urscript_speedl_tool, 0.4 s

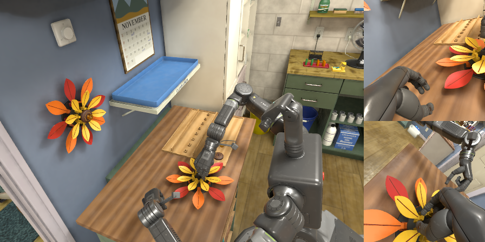R 55 854 756, -11 99 2, -51 -4 -86, 6, tips 16 32 124, 16 60 125, 7 45 63, -10 43 56, -22 42 51. L -138 857 620, 23 93 30, 45 17 -88, 26, tips 15 -26 124, 24 -68 126, 6 -67 125, -10 -40 66, -21 -39 60. Base. Camera 920, -4 57 82, 100 6 0

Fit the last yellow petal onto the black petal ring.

speedl(in_tool([-0.010, -0.033, -0.058, 0.00, 0.00, 0.00]), a=5) # right
rq_move(178) # right
set_thumb([-0.004, -0.042, 0.000]) # right
set_index([-0.002, 0.038, -0.001]) # right
set_middle([0.000, -0.003, 0.010]) # right
set_ring([0.000, -0.006, 0.015]) # right
set_little([-0.001, -0.003, 0.007]) # right
speedl(in_tool([0.000, 0.000, 0.000, 0.00, 0.00, 0.00]), a=5) # left
rq_move(185) # left
set_thumb([0.000, 0.000, 0.000]) # left
set_index([0.000, 0.000, 0.000]) # left
set_middle([0.000, 0.000, 0.000]) # left
set_ring([0.000, 0.000, 0.000]) # left
set_little([0.000, 0.000, 0.000]) # left
set_base([0.000, 0.000, 0.000])
